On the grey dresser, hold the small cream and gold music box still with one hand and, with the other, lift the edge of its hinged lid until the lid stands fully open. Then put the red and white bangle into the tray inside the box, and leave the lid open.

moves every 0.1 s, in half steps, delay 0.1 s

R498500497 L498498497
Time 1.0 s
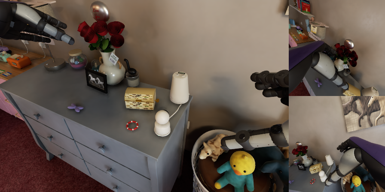C538 R557573328446555564560473575168t526481716i537682718m507683719r478684713l451681680e622625175 L417555430571561536547498412168t526518716i537318718m507317719r478316713l451319680e286581382

Li499500500m500503500
Li496500500m500534497r500518502l500504502
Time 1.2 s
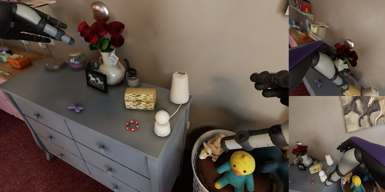C538 R556574328446555564560473575168t526481716i537682718m507683719r478684713l451681680e622625175 L417555430571561536547498412168t526518716i537318718m507317719r478316713l451319680e286582382

L499498498i493500499m501577474r501572489l503539511
Li492500499m503594433r503603448l510593492
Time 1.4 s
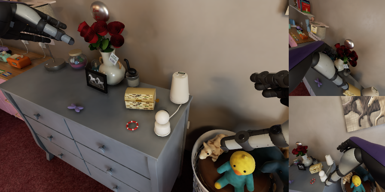C538 R556574328446555564560473575168t526481716i537682718m507683719r478684713l451681680e622625175 L417555429571561536547498412164t526518716i534318718m507339718r478328714l451323682e286581381

Li494499499m503567425r504587407l513605443
Lm503527447r503539419l509567421
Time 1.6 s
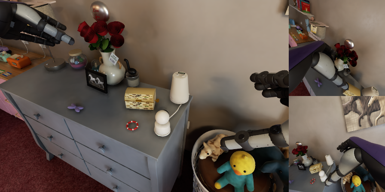C538 R556574328446555564560473575168t526481716i537682718m507683719r478684713l451681680e622625175 L418555430571561536547498412128t526519716i529318717m509411671r479411680l457392684e286582381

Lm501506480r502507458l502518438
Lm501501489l500499477
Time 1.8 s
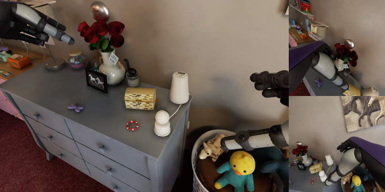C538 R556574328446555564560473575168t526481716i537682718m507683719r478684713l451681680e622625175 L417555430571561536547498412123t526519716i527317717m510423639r482430621l463435621e286582382

Lr500499497l502500494
R499498498t500503501i500497501m500497500r500497500l500498501 L499500496t500497501i499511502r500499498l501498495
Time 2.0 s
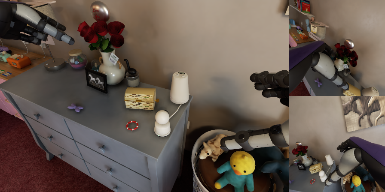C538 R556574328446555564560473575168t526481716i537682718m507683719r478684713l451681680e622625175 L417555430570561536547498412122t526519716i527317717m511424633r483430618l462433609e286581382

R485500513501498494500t500511501i500489501m500488500r500488500l500492504 L504510495501502502500t500489501i500519502m500500498l500498495
R470504534502494489500t500512501i500488501m500488500r500488500 L510524497502504503500t500489501i500517501
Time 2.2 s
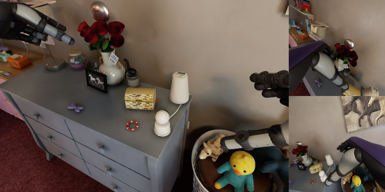C538 R556574328446555564560473575168t526483717i537681719m507681719r478682713l451679681e622625175 L418555429570561536547498412117t526517717i526324719m511424631r483430616l463432606e286582382

R454510557503492483500t500512500i500489500m500488500r500488500 L517544500503506505500t500488500i500513500
R442514570505490479500t500511500i500490500m500488500r500488500l500498501 L524556500503510505500t500488500i500512500
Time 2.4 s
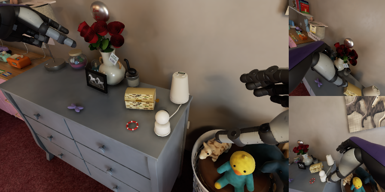C538 R552575333447558562556470577152t526493718i537670720m507672719r478672713l451673684e623625181 L419559429570562536545500411101t527508718i527337719m511424630r483430616l462431604e286582381

R434512576507488478500t500513500i500489500m500488500r500488500 L527562496503512505500t500487500i500507500
R432512577507488478500t500513500i500489500m500488500r500488500l501498501 L527566496505510507500t500487500i500505500
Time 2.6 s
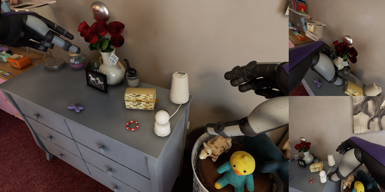C538 R546577341449561560550464579138t526500718i537664720m507664719r478664713l451672684e623626193 L422565429570563534542502409090t526500718i527344719m511424630r483430616l462431604e285585381

R433514579507490478500t500512500i500490500m500488500r500488500 L528570498503510508500t500493501i500508501m500500499r500500499l501500499e500530497
R433518579508490477500t500512500i500489500m500488500r500488500l500498501 L530570498502512506500t500498500i500501500m499500500r499500500l501500500
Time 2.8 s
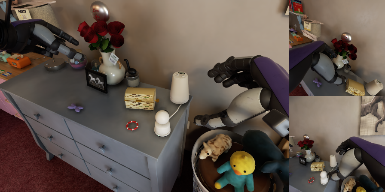C538 R539579349451565558543459581122t526508718i537657720m507657719r478657713l451671685e621626206 L425573429569565533539505408081t527492718i527346719m511424630r483430616l462431604e284588379

R432518577508488477500t500511500i500489500m500488500r500488500l500497502 L530568498502512506500t500495500i500505500m500500499r500500499l501500499
R432520577508488477500t500510500i500489500m500490500r500495500 L529568499502512506500t500498500i500497500m500500501r500500501l500500501
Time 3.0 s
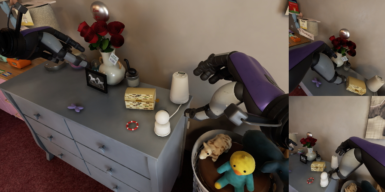C538 R533582358455568557535455582107t526516718i537650720m507649719r478649713l451670685e619627217 L429581429568567530534507406079t527491718i527349720m511424629r482430615l463431604e283590378

R432520577508490477500t500502500i500496500m500495500r500495500l500494503 L530570504503512505500
R432524577511490477500t500502500i500496500m500497500r500496500l500489504 L530570504502512506500
